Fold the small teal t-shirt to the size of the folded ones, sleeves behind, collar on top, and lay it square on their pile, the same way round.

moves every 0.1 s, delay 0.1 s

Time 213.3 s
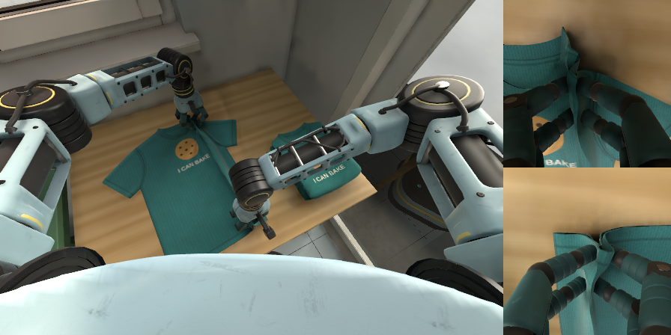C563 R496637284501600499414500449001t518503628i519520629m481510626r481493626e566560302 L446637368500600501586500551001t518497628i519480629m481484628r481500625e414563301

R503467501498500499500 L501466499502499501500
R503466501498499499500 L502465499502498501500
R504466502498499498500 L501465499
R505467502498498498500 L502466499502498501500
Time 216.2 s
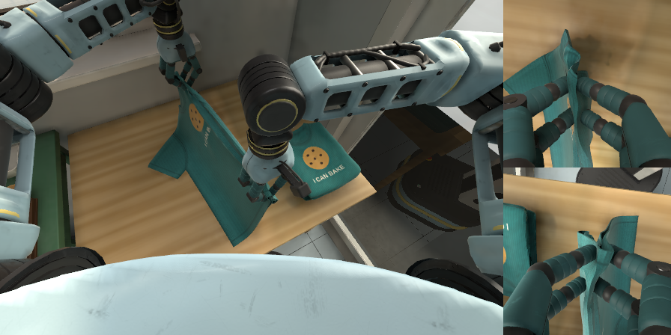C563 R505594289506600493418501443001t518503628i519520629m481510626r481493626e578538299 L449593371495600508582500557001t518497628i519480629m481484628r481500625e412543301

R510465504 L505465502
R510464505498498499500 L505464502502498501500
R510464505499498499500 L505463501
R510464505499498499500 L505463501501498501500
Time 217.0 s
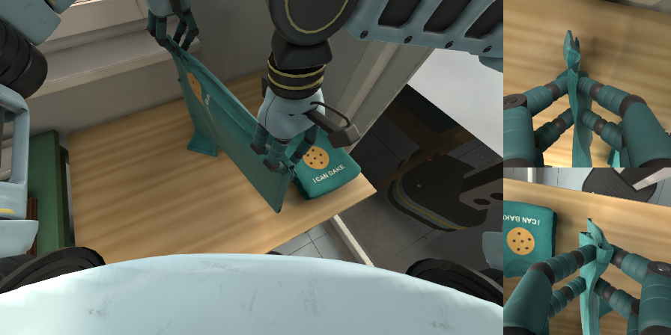C563 R511572293507599490420500440001t518503628i519520629m481510626r481493626e582531295 L452571373493599510580500560001t518497628i519480629m481484628r481500625e418534302

R508468504e503474488 L503468500501498501500
R508470503499498499500e503474487 L503469500
R507471503e502479489 L503471500
R507474503t500526480e501486492 L503473499501499501500
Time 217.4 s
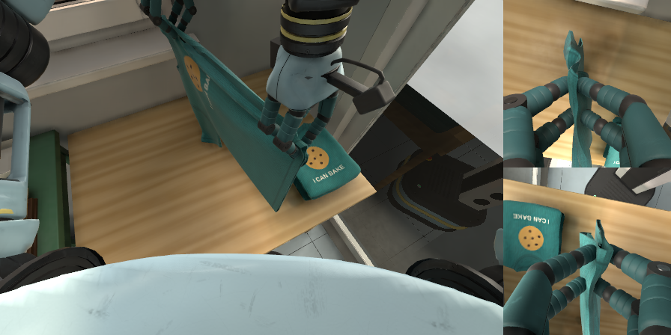C563 R514560295508599489421500438001t518503628i519520629m481510626r481493626e583521291 L453560373492599510579500561001t518497628i519480629m481484628r481500625e425528302

R506476502500499499500e500486492 L503476499
R505479502e500486491 L502479499501499500500
R505482501500499499500e500486491 L502482499501499500500
R503488500 L501487498
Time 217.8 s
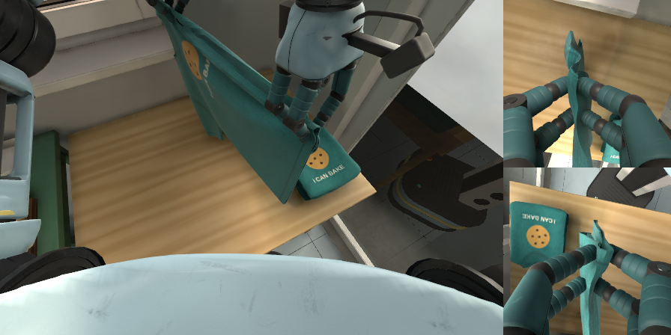C563 R516553296509599489422500438001t518503628i519520629m481510626r481493626e584516288 L454553373492599511578500562001t518497628i519480629m481484628r481500625e430525301

hold
hold
R500499499
hold
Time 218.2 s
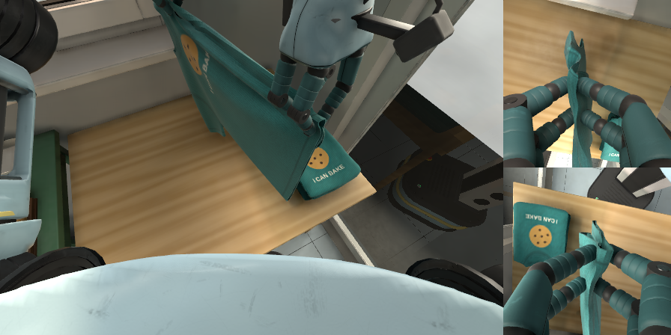C563 R516551296509599489422501437001t518503628i519520629m481510626r481493626e584515287 L454551373491599511578500562001t518497628i519480629m481484628r481500625e431524301

hold
hold
hold
L499500498
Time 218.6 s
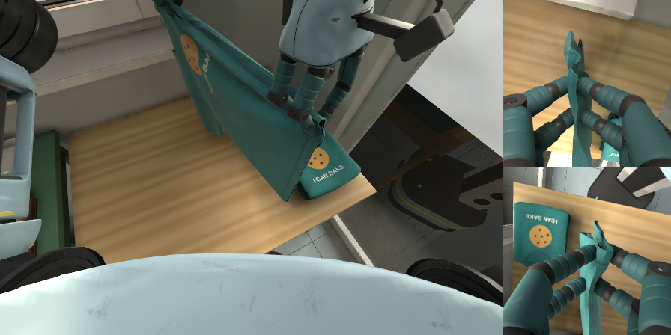C563 R516551296509599489422501437001t518503628i519520629m481510626r481493626e584515287 L454551373491599511578500562001t518497628i519480629m481484628r481500625e431524301

hold
hold
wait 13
R496501496 L495502496
R491503493 L491504493
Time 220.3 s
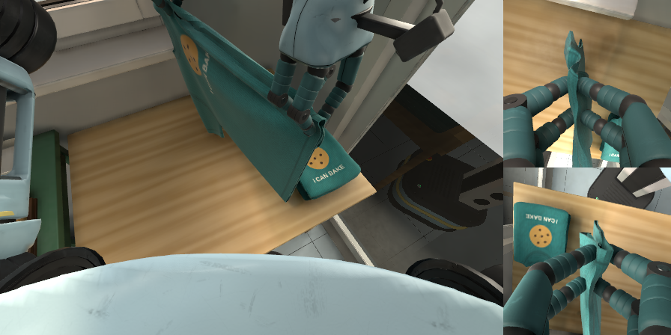C563 R516551296509599489422501437001t518503628i519520629m481510626r481493626e584515287 L454551373491599511578500562001t518497628i519480629m481484628r481500625e430524301

R486505490 L486506490
R483507489 L483507489500499501500
R482508488499500500500 L482509488
R482510488 L481510487
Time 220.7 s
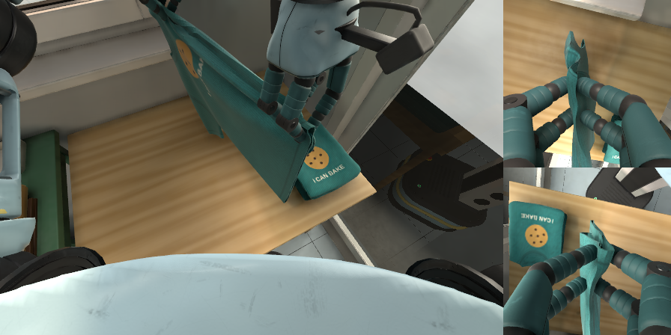C563 R512553293510599489422501437001t518503628i519520629m481510626r481493626e580514289 L450553371491599511578500563001t518497628i519480629m481484628r481500625e421525300

R482512488 L481512487
R482514488 L481514487501500500500
R482516487e486500505 L481517487
R482519487499499500500e486500505 L480520486
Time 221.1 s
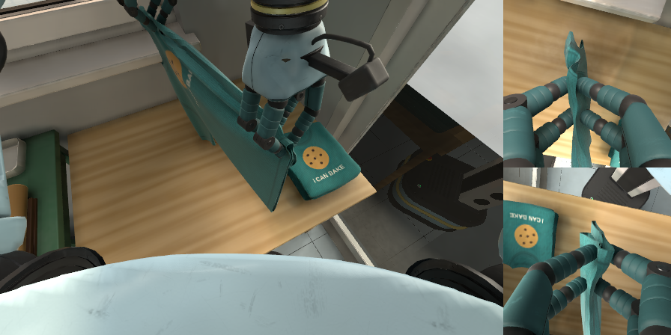C563 R506557290510599488422500438001t518503628i519520629m481510626r481493626e576514290 L444557368490599512578500563001t518497628i519480629m481484628r481500625e413527298

R482522487 L480522486
R481524487 L480524486500499501500
R482526488 L481526487
R482528488 L481528487r500470474
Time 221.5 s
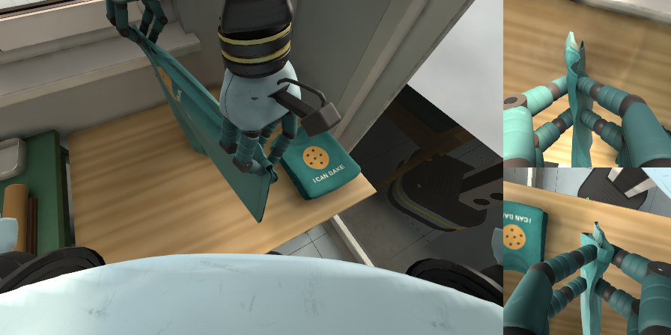C563 R500564286510599488422500437001t518503628i519520629m481510626r481493626e571514292 L438564364490599513578500563001t518497628i519480629m481484628r481500625e404531295

R482529487499500500500 L480529487
R481530487 L480529486501500500500
R480529487e477507507 L479529486
R480529487e476506505 L479528486
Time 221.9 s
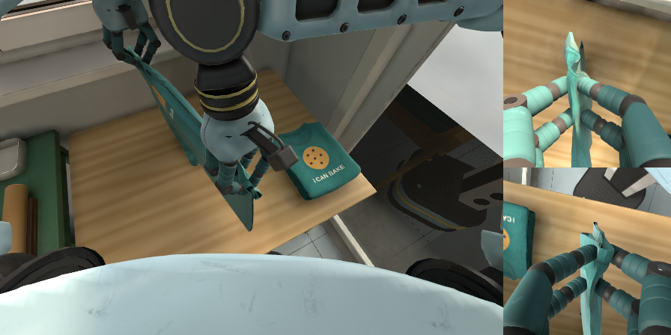C563 R493575282511599487422500437001t518503628i519520629m481510626r481493626e562518295 L430575359489599513577500563001t518497628i519480629m481484628r481500625e393537289

R480527486500499500500 L479527485500499501500
R480526486 L479526485
R480525486 L479524485
R480525486499500500500 L479523486
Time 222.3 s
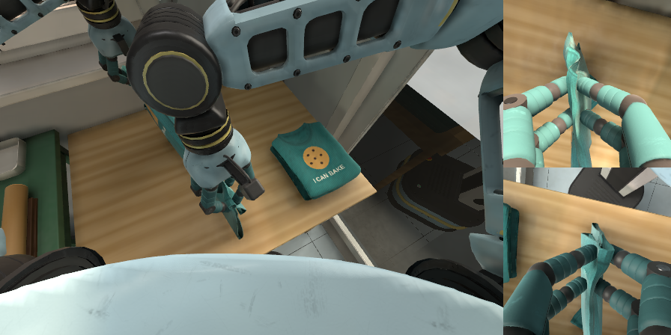C563 R487583279512598487423500436001t518503628i519520629m481510626r481493626e556519296 L424583355489598514577500564001t518497628i519480629m481484628r481500625e389540285

R480524487 L479523486e485507483
R481522487 L480522486e486506483
R482521487 L480520487501500501500
R482520488 L481519487
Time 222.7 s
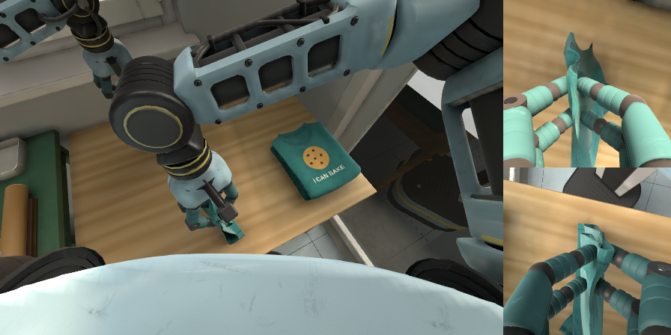C563 R480591275512598486423500436001t518503628i519520629m481510626r481493626e547522297 L417591351488598514577500564001t518497628i519480629m481484628r481500625e383543279

R483519488 L483518488
R484517489 L484517489
R486516490e481506497 L485515490
R487514491e482506497 L486514490
